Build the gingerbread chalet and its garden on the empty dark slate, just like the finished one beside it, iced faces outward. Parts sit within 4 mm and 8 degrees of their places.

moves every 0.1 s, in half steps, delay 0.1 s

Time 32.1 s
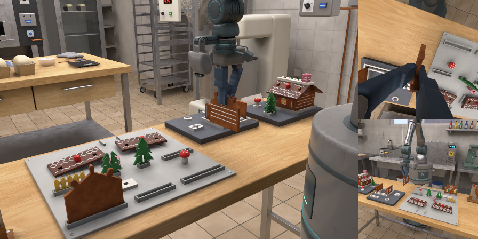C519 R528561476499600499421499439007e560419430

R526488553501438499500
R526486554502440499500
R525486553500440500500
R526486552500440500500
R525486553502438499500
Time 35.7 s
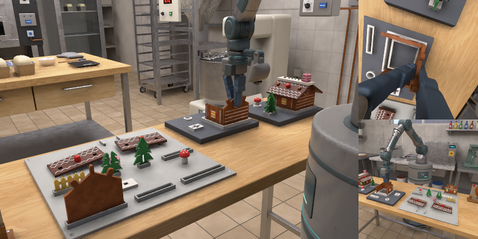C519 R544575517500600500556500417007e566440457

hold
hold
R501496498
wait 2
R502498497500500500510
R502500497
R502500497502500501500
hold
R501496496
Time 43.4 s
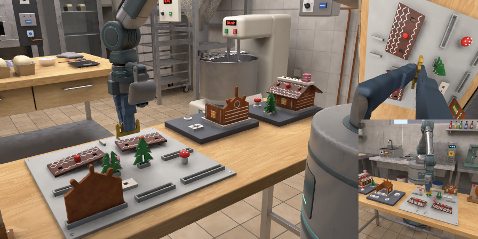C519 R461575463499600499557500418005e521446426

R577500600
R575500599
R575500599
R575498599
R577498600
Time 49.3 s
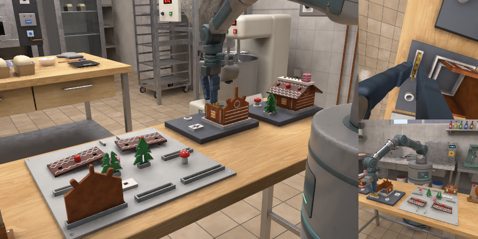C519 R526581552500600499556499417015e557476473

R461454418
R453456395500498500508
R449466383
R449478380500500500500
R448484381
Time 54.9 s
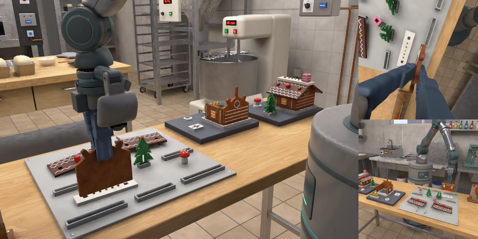C519 R458566403501600500556500417007e521431393

R563466614
R562466614
R561466615
R563468617
R564468615
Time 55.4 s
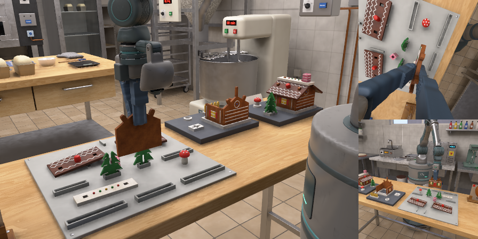C519 R473558432500600499557499418007e533424407

R562472614
R561482615
R563492617
R565500618
R563500619
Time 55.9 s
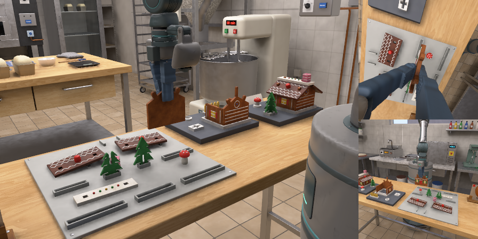C519 R488553462500600499557499418007e543423420

R563500617
R563500617
R563500617
R564500615
R562500614501500498500
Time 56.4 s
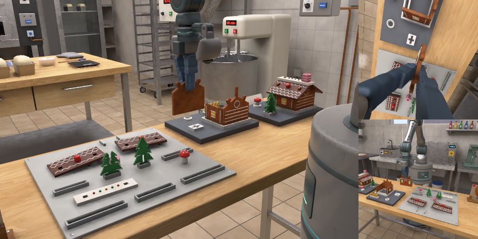C519 R504554492500600499557499418007e550428436

R561500615
R563500617
R564500615
R562502614
R560510607
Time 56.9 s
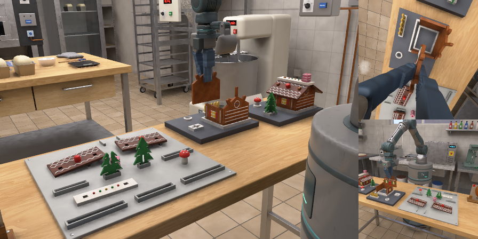C519 R520554522500600498557498418007e557438452

R542542576
R523572540
R506578512
R500558500
R501530496
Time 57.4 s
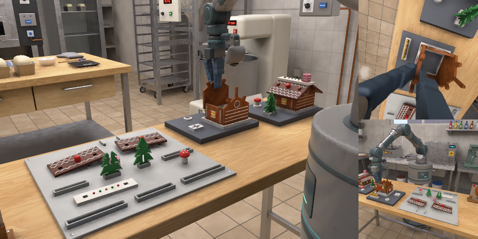C519 R529567540501600499557498418007e559453464

hold
hold
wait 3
R501496496
hold
R501496496
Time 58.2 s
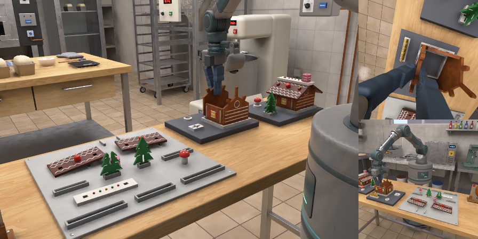C519 R529571539500600499557499418007e559455465

R501496496
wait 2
R503496495
R506500492
R505502489502500501500
R506502487
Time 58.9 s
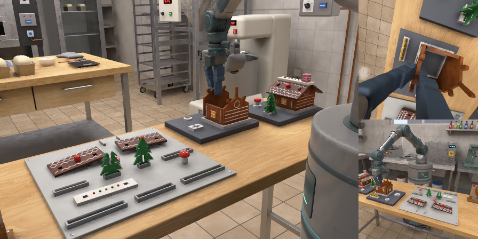C519 R529571538500600499557499418007e559454465

R504502491503500499500
R503506495
R501510498
R501510498
R502508497
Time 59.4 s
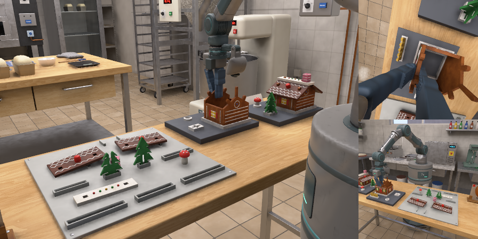C519 R530574537501600500557500418007e559454464

R502508497
R502506497
R501504498
hold
hold
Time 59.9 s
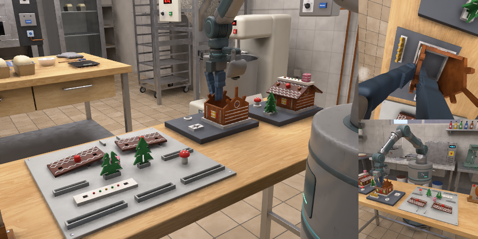C519 R530576537500600500557500418007e559455465

R501498496500500500510
hold
hold
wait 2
R502494497
R502492497
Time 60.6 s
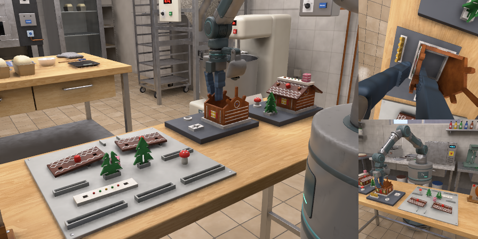C519 R530576537501600500557500418017e559455465

R503476495
R503454495
R502436497502500501500
R502432497
R491444484
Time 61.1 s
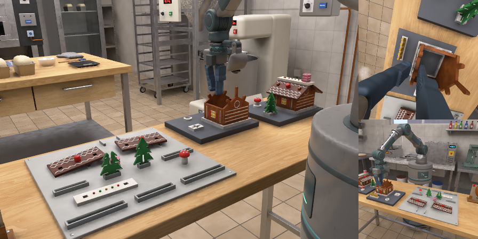C519 R530568537500600501557500418017e560451463

R475460466
R454478436
R435490411500500500504
R424498396
R419500393500498500500
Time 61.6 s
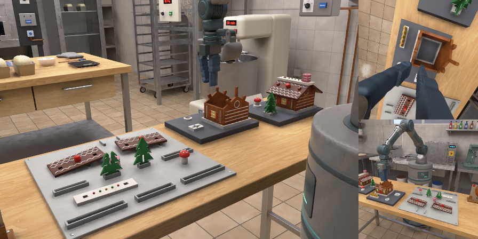C519 R522560526500600501557501418020e557441454

R420500394
R421502393
R421504393
R420506392
R421508390497498500500
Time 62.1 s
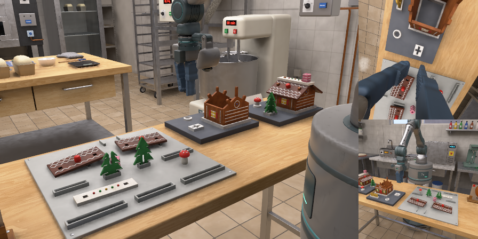C519 R501561499501600502557501418021e546434441

R421512393
R420514394
R421516394
R422518393
R424522394
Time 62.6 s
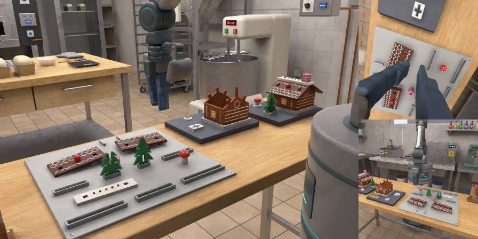C519 R481565472501600501558500418021e534434429

R422524395499498502500
R422524395
R425524399
R431524405
R444522424
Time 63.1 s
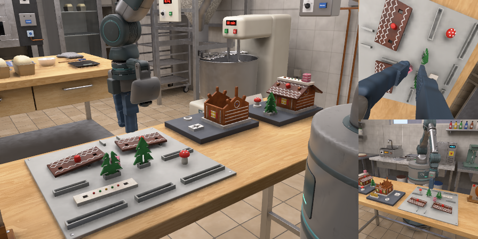C519 R461571446501600501558500419021e521439416

R462518447
R480512470
hold
hold
hold
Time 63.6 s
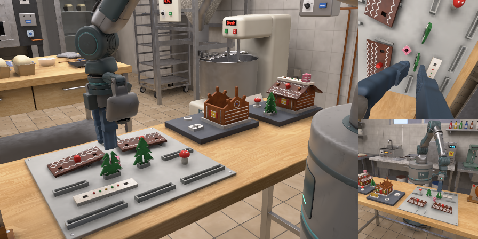C519 R452576433501600501558500419021e515444410

hold
hold
hold
R503498502
hold
hold
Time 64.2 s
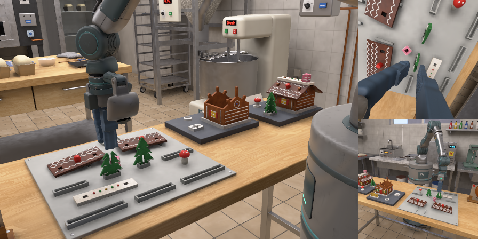C519 R452576434501600500559500419021e515443410

hold
R498512499499502502500
R497528498499504502500
R498546499
R500552500500502500500
R500538500
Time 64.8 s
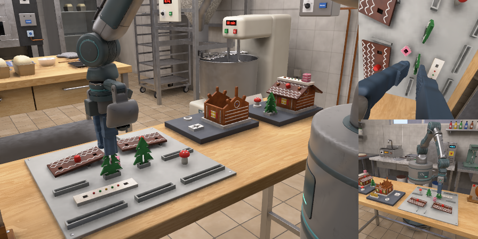C519 R451581434500600500557500418021e512447411

R499518502500500500485
hold
hold
hold
R502494501
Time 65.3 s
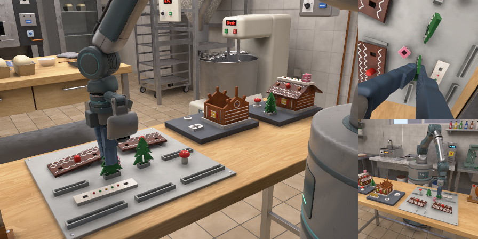C519 R451587434501600500557499418005e510451412

R503482500
R503466500499500502497
R508446506
R516432519
R535420544
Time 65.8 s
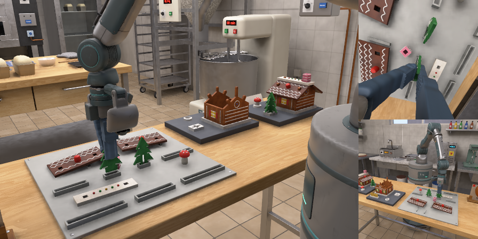C519 R451581434500600499557499418005e513447412

R555420568
R571442586
R579470597501500498500
R580498602
R581510603
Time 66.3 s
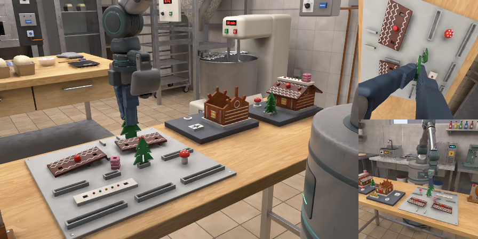C519 R465566452500600499557499418005e526436419

R583518602
R584518603
R583518602
R583516602
R584516600
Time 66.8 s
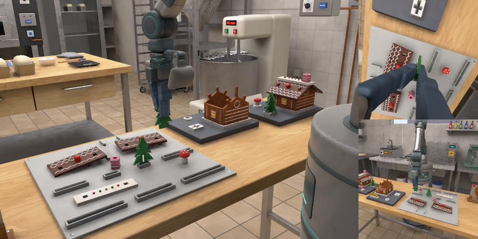C519 R485570479500600499557499418005e535437434

R582516599
R578516594
R568516584
R549520559
R527524531
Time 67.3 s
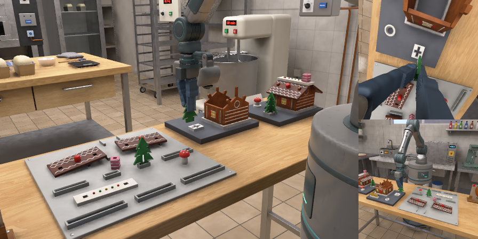C519 R505575504500600499557499418005e545443449

R510516510
hold
R501498498
hold
hold
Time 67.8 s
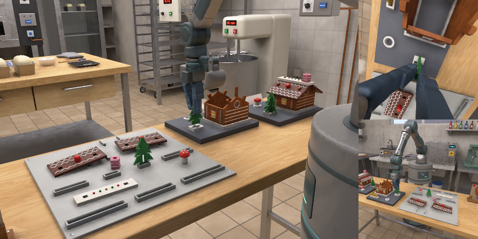C519 R509579508500600499557499418005e546446452

R503500495
R505504493
R503506495501500498500
R500508497
R500510497
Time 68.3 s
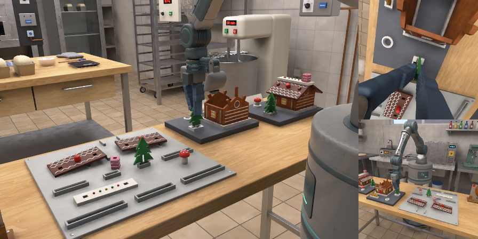C519 R509580508501600500557499418005e546447453

R502510497
R502510497
R501508498
R501508498
hold
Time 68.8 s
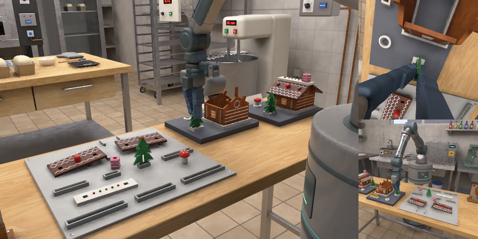C519 R509583508501600500557499418005e545449454

hold
R501498498
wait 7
R501496498500500500509
R502498497
R501500496
hold
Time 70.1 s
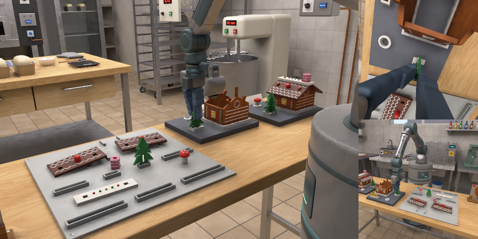C519 R509584508501600499557499418007e545449454

hold
R502494497
R502490497
R503464495
R502436494
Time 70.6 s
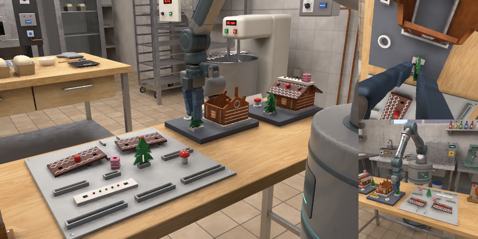C519 R509583508501600500557499418015e545449454

R494430484
R484448467
R466464440
R451470417500500500506
R441474400
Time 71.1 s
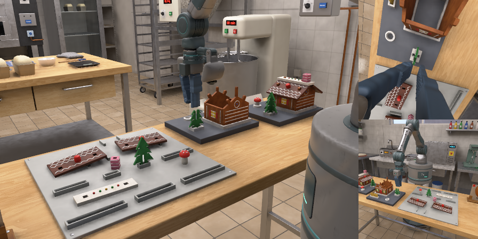C519 R506571501501600500557499418015e546440446

R440478394499498502500
R441484396499498502500
R441490397
R439500396
R440508394499498502500
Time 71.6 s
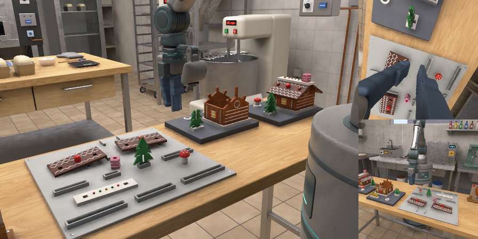C519 R491566476500600500557500418021e538432431

R445512402
R451512413
R464514434
R477514454
R489510475
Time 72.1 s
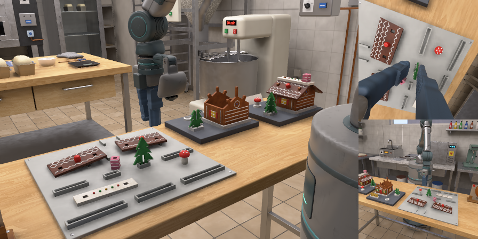C519 R477569453500600500558500419021e530432420

hold
hold
hold
R500524500500502500500
R497554500
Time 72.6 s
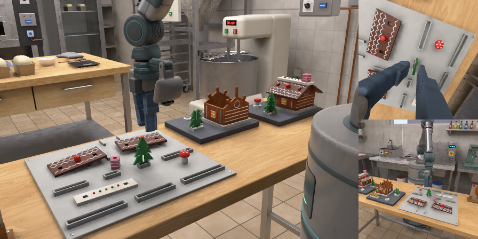C519 R476571450500600500558500419021e528433419

R498588499498502499500
R500598500
R503570500
R502530501502500501485
hold
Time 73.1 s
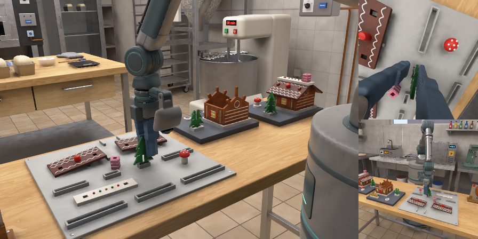C519 R475590450501600499557498418021e520446425

hold
hold
hold
hold
R501494498500500500497
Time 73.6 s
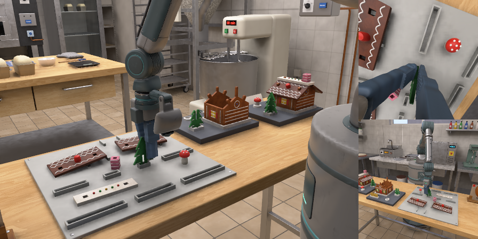C519 R475591451501600500557499418005e520446425

R501482498
R502466501500502500500
R505450506500506500500
R512442514500514500500
R527444535500532500500
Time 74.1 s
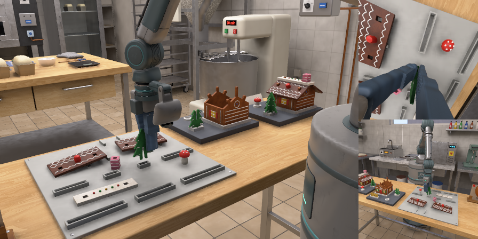C519 R475584452501600499555499416005e522442424

R543450556500550500500
R550458571500560500500
R550460571502560501500
R550464569502560501500
R550466568502560498500
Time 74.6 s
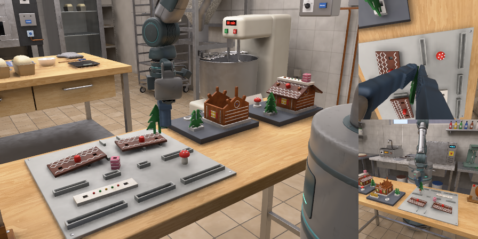C519 R486572467500600500512500401005e533435428

R551472568500562498500
R548476568500560500500
R551480569502560500500
R549484570502560499500
R551488566502560499500
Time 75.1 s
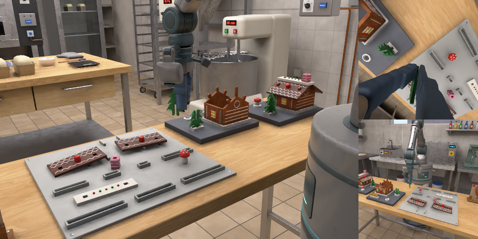C519 R498567485500600500459500409005e542433436

R550492567502560499500
R546494563502556499500
R541498554502550499500
R530508538501536499500
R516516521502520501500
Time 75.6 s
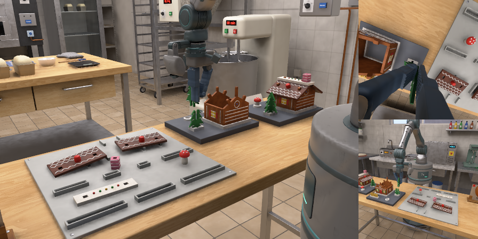C519 R510566501501600500421500439005e548435444

R508514506502508501500
hold
hold
hold
hold
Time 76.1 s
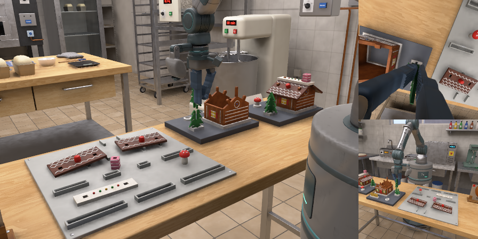C519 R511568503500600500417500443005e549437446

hold
hold
R499498494
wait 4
R504500498
R506504499
R506508499
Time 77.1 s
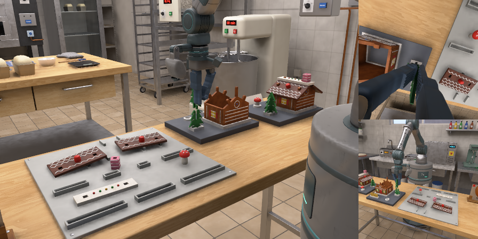C519 R511569503500600500418500443005e549437446

R503510499500502500500
R501510498
R499508497
R501508496
R502510497
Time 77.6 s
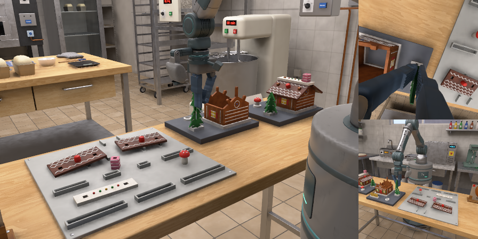C519 R511572503500600500417500444005e548439448

R502510497
R501510498
R499508497
R501508498
R501508498
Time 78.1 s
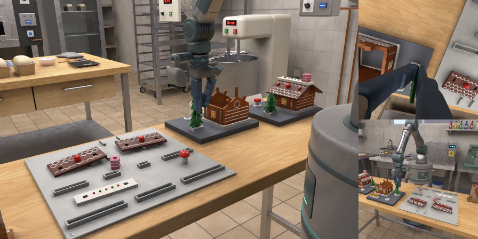C519 R511575503500600500417500444005e548441449

R502510497
R501510496
R501510496
R501510498
R501508498
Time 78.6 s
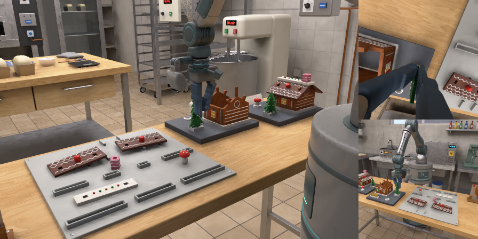C519 R511579503500600500417500444005e547443450

R501508498
R501508498
R501510498
R501510498
R501510496
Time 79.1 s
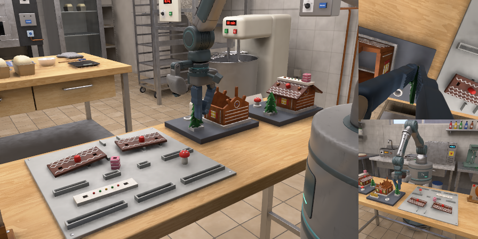C519 R511582503500600500417500444004e546445451

R501508496
R501508496
R501508498
R501508498
R501510498
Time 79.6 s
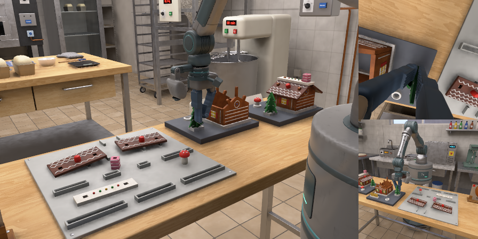C519 R511585503500600500417500444004e545447452

R501510498
R501510498
R501508498
hold
hold
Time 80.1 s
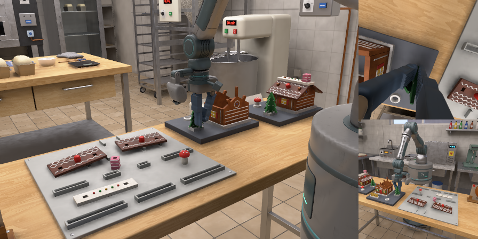C519 R511587503500600500417500444005e545449453

R501498498
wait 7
R501498498500500500509
hold
R501500496
hold
hold
R499494497
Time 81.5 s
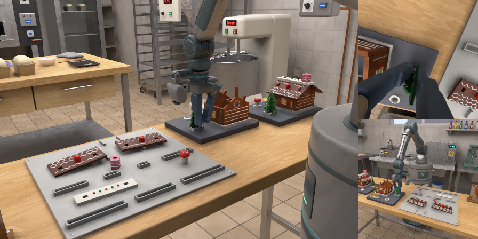C519 R511588503500600500417500444015e544449453

R499488497
R498462496
R499432497
R499414497
R501416496
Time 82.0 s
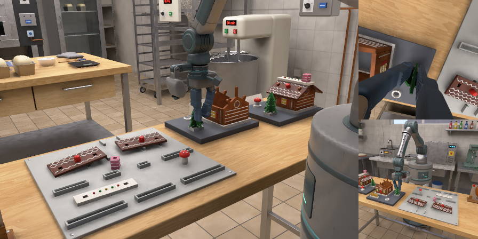C519 R511581503500600500417500444015e546444451

R496436478
R487462455
R475486420
R468500394500500500527
R465512377
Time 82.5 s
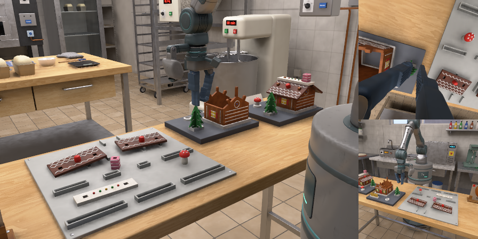C519 R508568495500600500417500444015e547434442

R465520377
R465532381
R465540384
R469546392
R473544404
